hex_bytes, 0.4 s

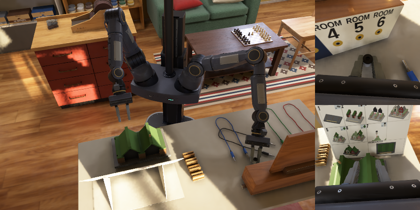R -201 912 832, 17 62 -76, -98 0 -22, 36. L 449 1121 714, -18 64 -75, -97 0 23, 19. Base. Camera 1148, -3 70 71, 100 4 0

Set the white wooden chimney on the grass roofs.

800800800800800800AC58D080074E800800800FFF800800800
